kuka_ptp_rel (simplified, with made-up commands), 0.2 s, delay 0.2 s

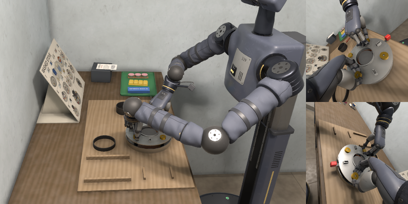R joints 33 42 -56 131 32 -76 34, 409 -81 926, 0 0 -100, 81 59 0, 17, tips 14 32 124, 24 64 125, 6 63 124, -9 40 59, -21 40 54. L joints 58 18 -60 73 87 -79 -61, 536 11 926, 0 0 -100, 25 97 0, 17, tips 16 -32 124, 23 -62 125, 6 -64 125, -10 -40 59, -21 -39 54. Torso joints 755. Base. Camera 798 1145 1732, -24 -84 -48, -97 24 5

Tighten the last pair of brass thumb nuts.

R: PTP_REL {A1 0.08, A2 1.05, A3 -0.21, A4 0.49, A5 0.84, A6 1.94, A7 -1.55}
R: GRIP(3.6)
R: SET_thumb({thumb_x -2.7, thumb_y -11.8, thumb_z 4.1})
R: SET_index({index_x 1.3, index_y 5.8, index_z 2.3})
R: SET_middle({middle_x 0.0, middle_y 2.5, middle_z 1.2})
R: SET_ring({ring_x 0.1, ring_y -1.4, ring_z 1.5})
R: SET_little({little_x -0.4, little_y 0.0, little_z 1.1})
L: PTP_REL {A1 -1.22, A2 1.64, A3 1.07, A4 3.17, A5 -0.64, A6 1.69, A7 3.69}
L: GRIP(3.0)
L: SET_thumb({thumb_x 0.6, thumb_y 9.0, thumb_z 3.1})
L: SET_index({index_x 0.7, index_y -2.7, index_z 0.7})
L: SET_middle({middle_x 0.0, middle_y -4.4, middle_z 2.5})
L: SET_ring({ring_x 0.1, ring_y -0.2, ring_z 1.0})
L: SET_little({little_x -0.5, little_y 1.2, little_z 1.0})
